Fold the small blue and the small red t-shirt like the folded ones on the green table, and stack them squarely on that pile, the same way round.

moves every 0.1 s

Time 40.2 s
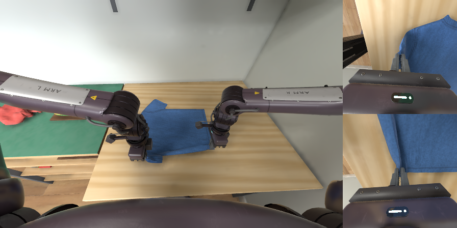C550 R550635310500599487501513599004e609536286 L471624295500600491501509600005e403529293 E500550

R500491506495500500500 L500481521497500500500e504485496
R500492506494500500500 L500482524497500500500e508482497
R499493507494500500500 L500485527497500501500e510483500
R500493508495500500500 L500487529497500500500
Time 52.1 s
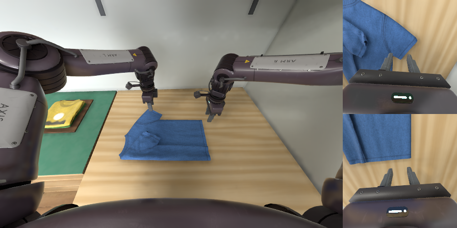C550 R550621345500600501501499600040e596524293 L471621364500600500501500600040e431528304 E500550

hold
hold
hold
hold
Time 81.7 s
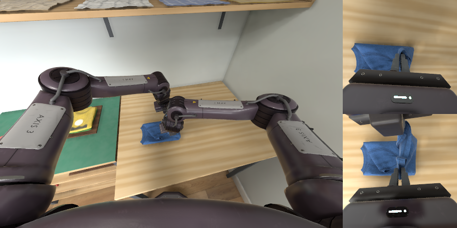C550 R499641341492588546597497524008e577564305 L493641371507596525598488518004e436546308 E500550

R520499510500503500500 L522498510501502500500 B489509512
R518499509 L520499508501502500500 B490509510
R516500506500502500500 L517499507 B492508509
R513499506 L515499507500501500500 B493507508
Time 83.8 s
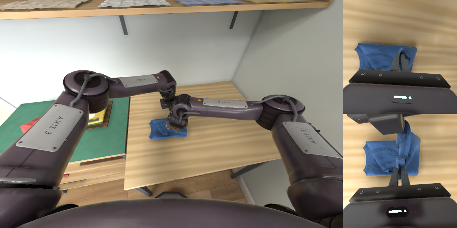C550 R505643347496588547598494518008e578565305 L501643376511596525598485513004e443549308 E500550

R476508496500501496500 L476508495499500496500
R475510496501501496500 L476510495499500495500
R475511496501501496500 L474512495499501495500
R475513495501501496500e463505502 L474513495499501495500
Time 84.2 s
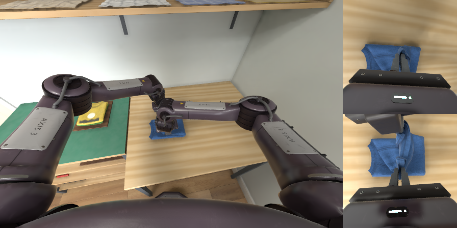C550 R494648345503588548598488517008e563568307 L489648375519595523597478513004e430551307 E500550

R475514495501501496500 L475514495499500495500
R476514496501501496500 L476515496500500495500
R478516496500501496500 L477516496500501495500
R480516496500501496500 L479517496500501495500
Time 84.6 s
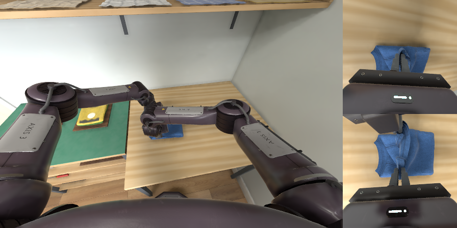C550 R483655344509587548597482515008e547571305 L479655373527594522595470512004e419555304 E500550

R482516496500501496500 L482517496500500496500
R485515496500501496500 L485515497500500496500
R488513497501501497500 L487514497500500496500
R490512497501501498500 L489512497
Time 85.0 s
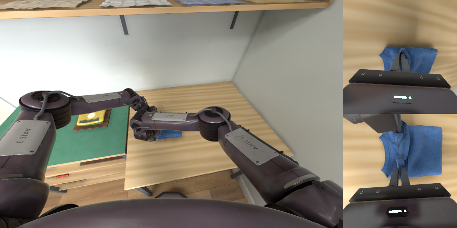C550 R476662343515586548596476513007e534575301 L471662372533592522593464512004e414560301 E500550

R492509498500501498500 L492510497500500498500
R497505498
R500501499 L499501499
hold
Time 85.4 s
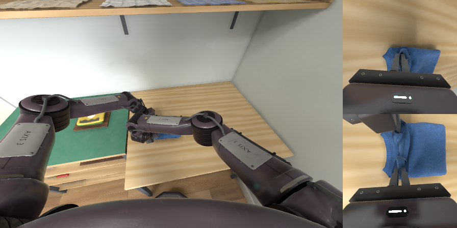C550 R474665343518586548596474512007e530577299 L469665372535591522592462512004e413562300 E500550

hold
hold
hold
R501499498
R502499498
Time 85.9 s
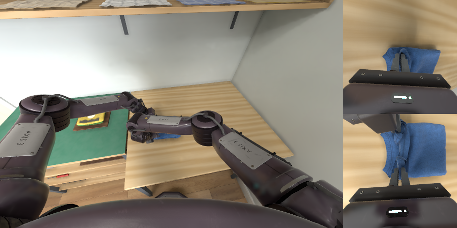C550 R473665343517586548596474512007e529577299 L469665372535591522592462512004e413562300 E500550

hold
hold
hold
R499499499500500504540e509504502 L500499499500500505540
R497499499499500507540e517506504 L499499498499500509540
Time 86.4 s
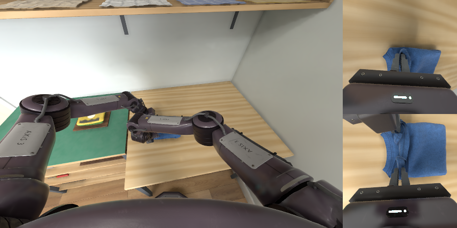C550 R473665343515586548596476512007e532577299 L469665372532592522593465512004e414561301 E500550

R498500498499500508540 L499499498499500511540
R498500498499500509539 L498499499499500511540
R497499499499500509500e518505503 L497499499499500511540
R496498499499500508500 L496499498499500510536
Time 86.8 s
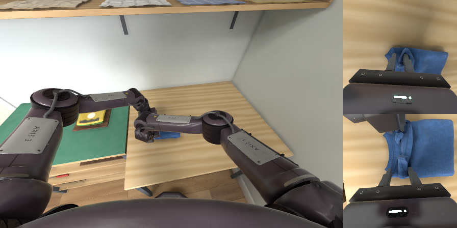C550 R472665343506588546598487513046e539579301 L467665372519596520597479512021e420559304 E500550

R497499498499500507500 L498499498499500509500
R497499498500500507500 L498499498499500508500
R497500498500500507500 L498500498499500507500
R497500498499500507500 L496500498499500507500
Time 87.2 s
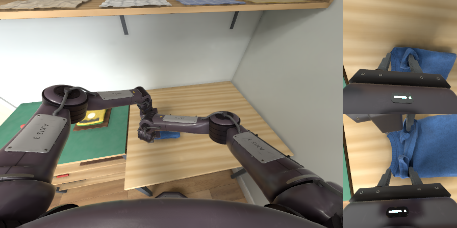C550 R470665342495589545599499512050e545580302 L466666372505598518599493512049e426558306 E500550

R495500498499500508500 L494500498499500508500
R492500498499500508500 L493500497499500509500
R484500497499499508500 L487500497499500510500e518498503
R478500496499499509500 L482499496499500510500
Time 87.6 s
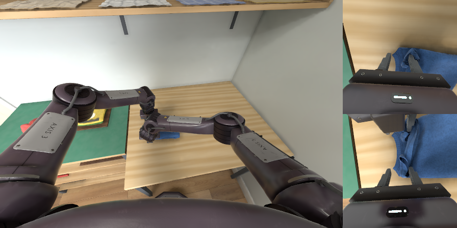C550 R466666342486589544599510512050e548582302 L463666371494598517599504512049e432557307 E500550

R479500496499500508500 L478499496499499509500
R484498497499500505500 L478498496499499507500
R492492498500500502500e495496501 L487494497500500502500e494503499
R500486498501500499500e497492503 L498487498500500498500e489500498
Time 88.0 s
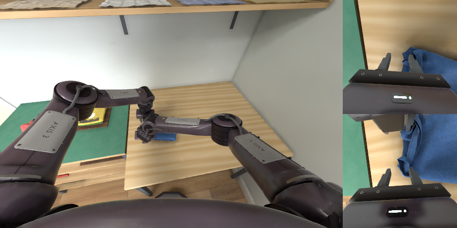C550 R458665341477588543597519513050e547582301 L454665370483597516598515513049e431556307 E500550

R506480499501500497500 L505481498500500497500
R509476500500500497500 L509475500501500497500
R512475501500500498500 L512473500501500497500
R513476501500500498500 L513474500500500497500
